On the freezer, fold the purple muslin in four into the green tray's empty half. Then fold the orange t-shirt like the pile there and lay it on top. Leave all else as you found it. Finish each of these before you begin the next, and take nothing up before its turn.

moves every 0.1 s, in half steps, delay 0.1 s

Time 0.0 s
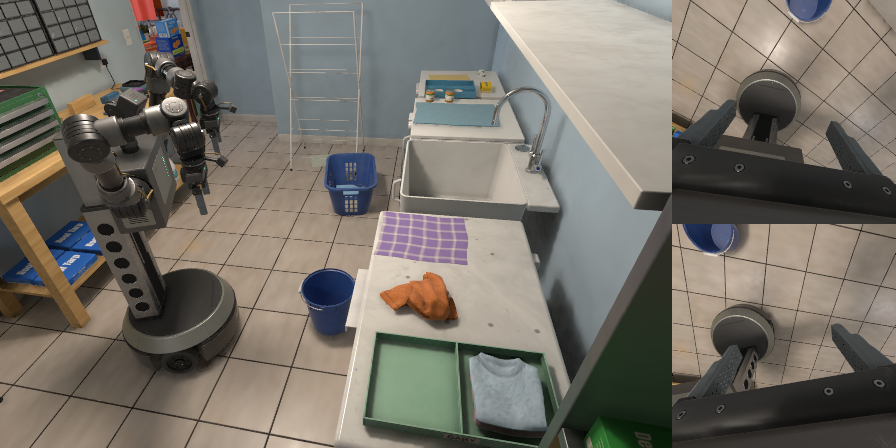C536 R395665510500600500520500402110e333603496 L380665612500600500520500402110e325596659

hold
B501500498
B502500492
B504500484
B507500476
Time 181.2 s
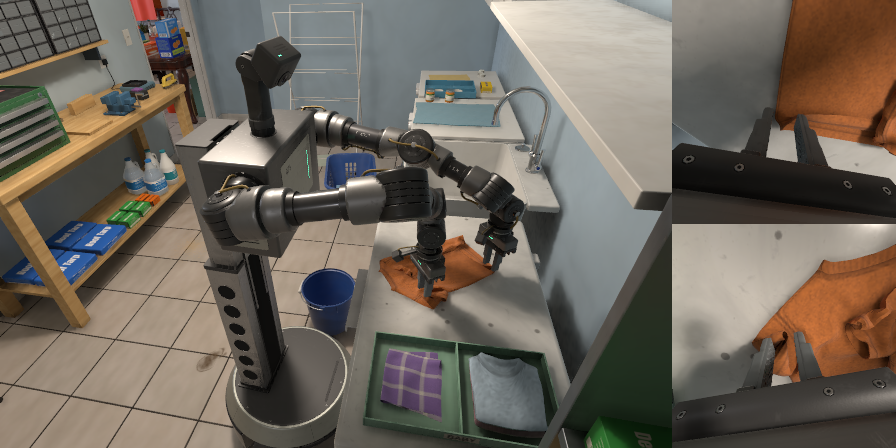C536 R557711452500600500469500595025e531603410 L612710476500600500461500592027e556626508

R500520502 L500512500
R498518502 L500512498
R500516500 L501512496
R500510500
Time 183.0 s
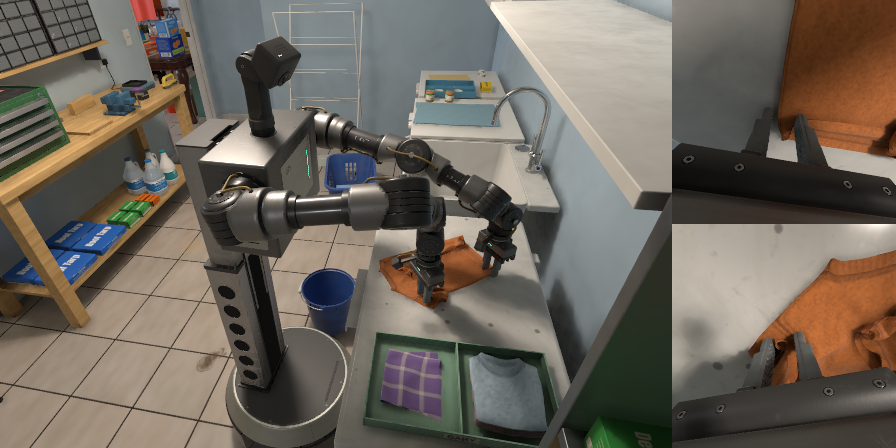C536 R557716452500600500468500595025e532608411 L612716476500600500461500592027e555632506

L500506500
L500504500500500498494
L498504500
L500504500
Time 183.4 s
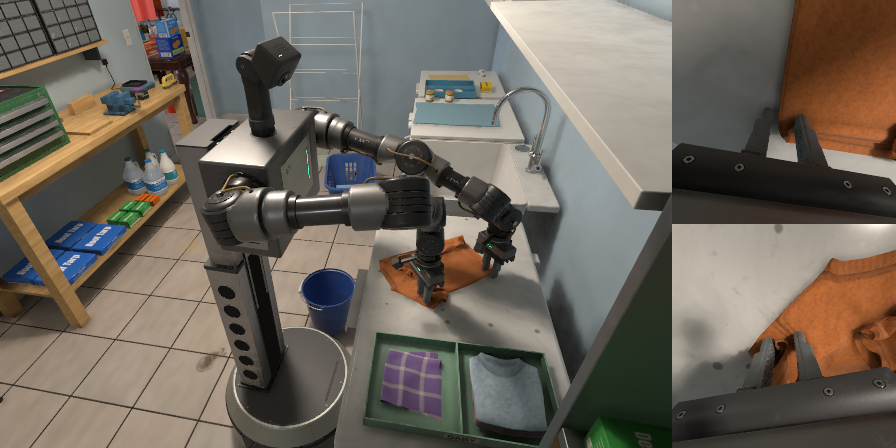C536 R557716452500600500468500595025e532608411 L612717476501600500461500592026e555632506

L500506500
L500506500500502502494
hold
L500506500500500500500
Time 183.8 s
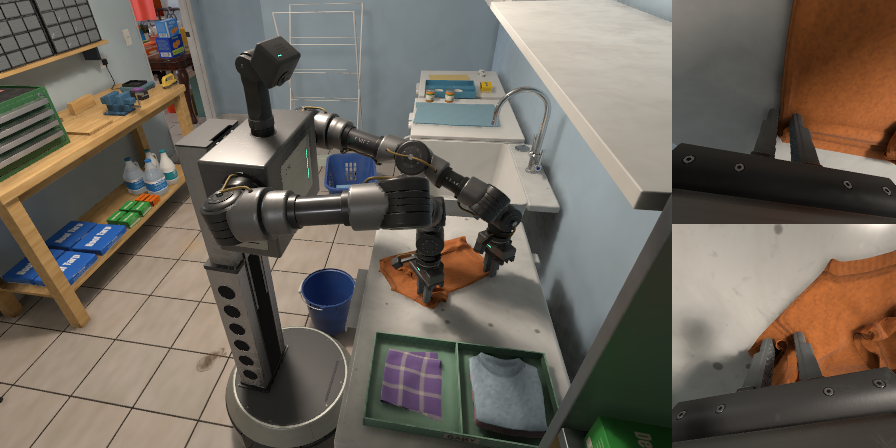C536 R557716452500600500468500595025e532608411 L612717476500600500461500592016e555633506

hold
L500506500500500500496
hold
hold
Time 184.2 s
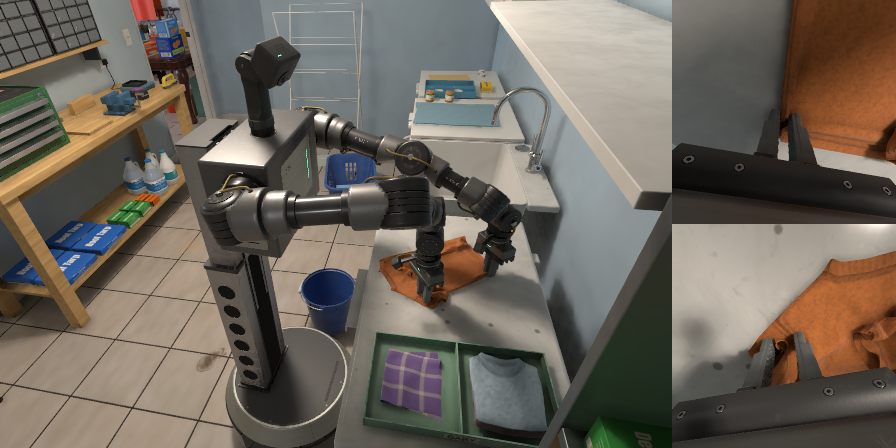C536 R557716452500600500468500595025e532608411 L612717476500600500461500592012e554633506

L500506498
L500506498498500500494
L500508498498500500494
hold
L500506500
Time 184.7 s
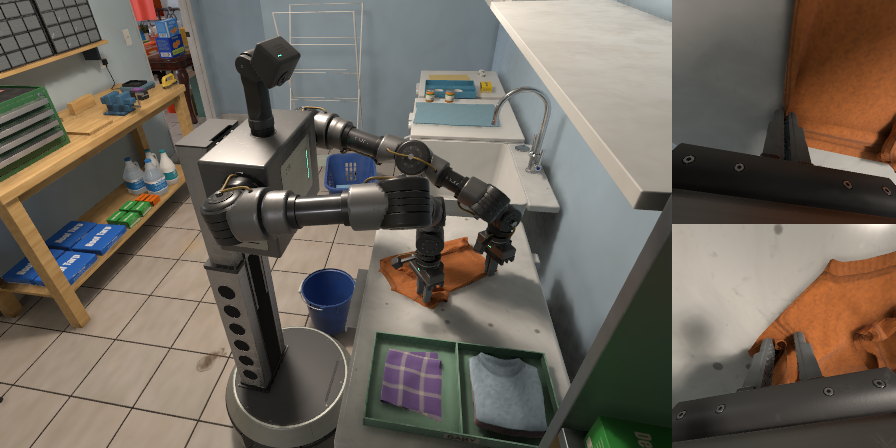C536 R557716452500600500468500595025e532608411 L612717476501600500461500592003e555633506

hold
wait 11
L498508500
hold
hold
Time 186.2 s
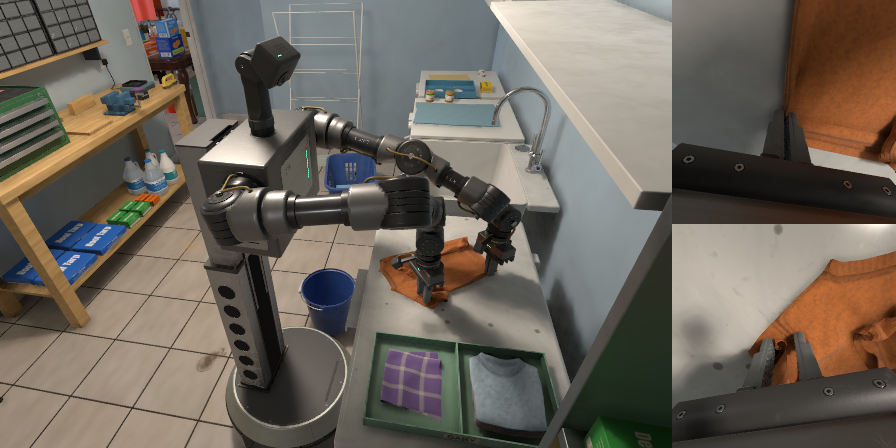C536 R557716452500600500468500595025e532608411 L612717476501600500461500592003e555633506

L500506498
hold
hold
L498508500
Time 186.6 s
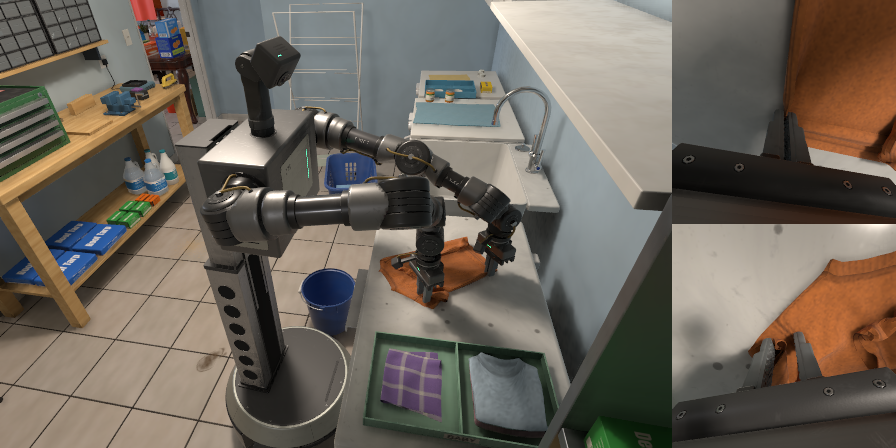C536 R557716452500600500468500595025e532608411 L612717476501600500461500592003e555633506

hold
L500506500
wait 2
L498508500
hold
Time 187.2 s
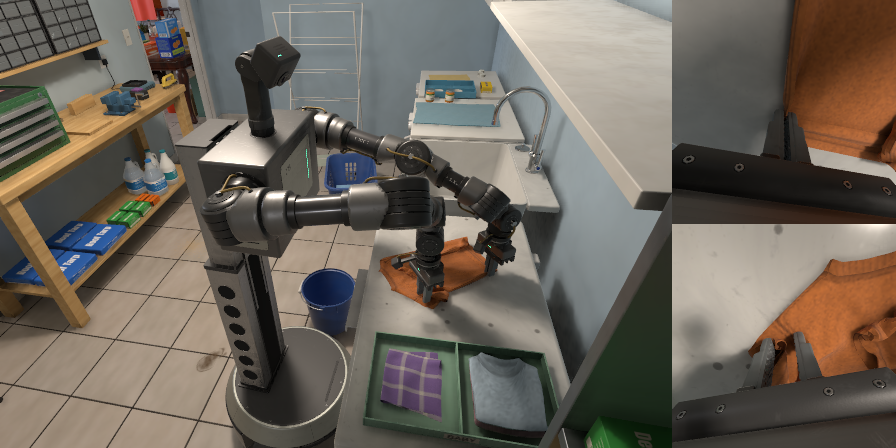C536 R557716452500600500468500595025e532608411 L612717476501600500461500592003e555633506

L500506500
hold
hold
L498508500
hold
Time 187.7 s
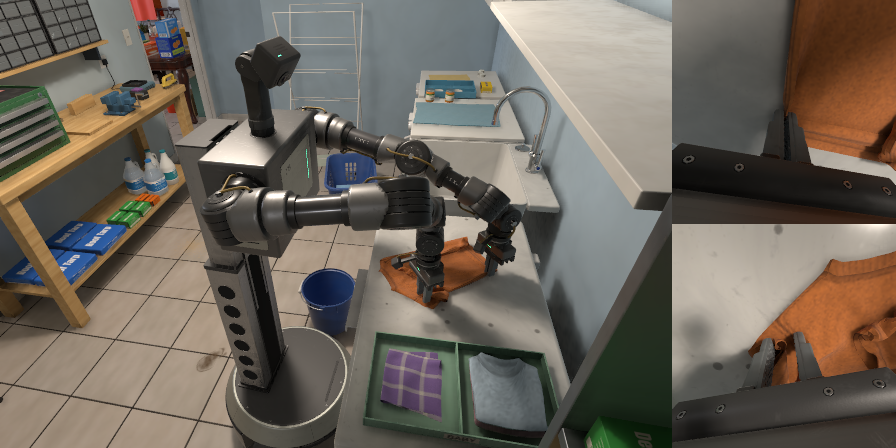C536 R557716452500600500468500595025e532608411 L612717476501600500461500592003e555633506

hold
L500506500
hold
hold
L498508500
hold
hold
L500506500
hold
hold
L498508500
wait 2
L500506500
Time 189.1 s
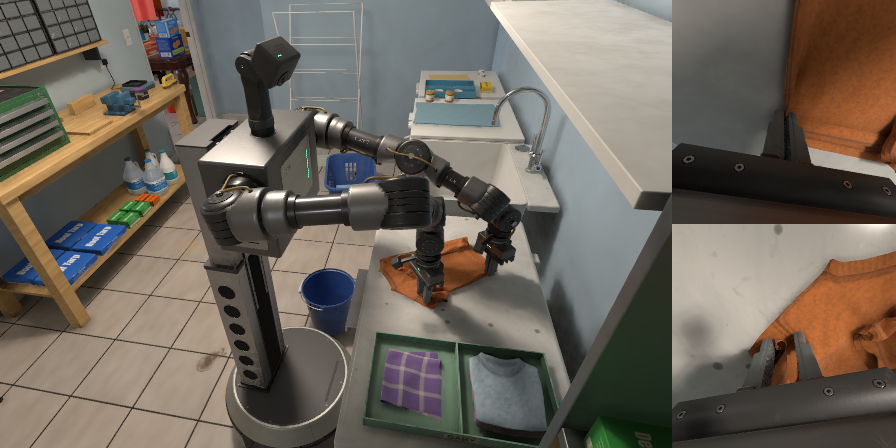C536 R557716452500600500468500595025e532608411 L612717476501600500461500592003e555632506

hold
hold
L498508500
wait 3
R500500500500500500490
R500500500500500500490
R502500500500500500490
hold
R500500500500500500504
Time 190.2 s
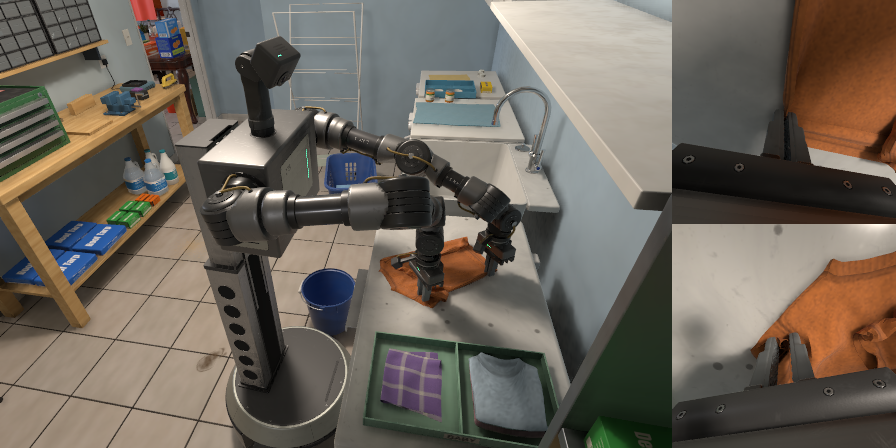C536 R557716452501600500468500595015e532608411 L612717476501600500461501592003e555632506

hold
R500500498500500500490
R502502498500500500490
R502502500500500502494
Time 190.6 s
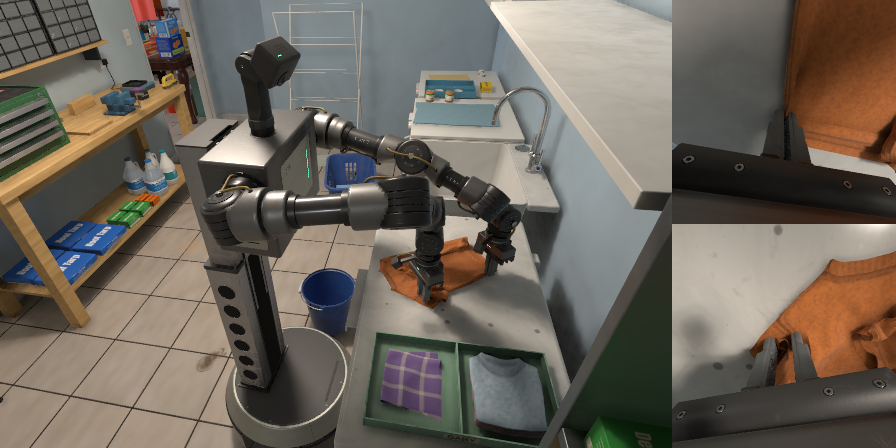C536 R557716452501600500468500595019e532607411 L612717476501600500461501592003e555632506

hold
R500500500500500500500
hold
R502500500500500500493
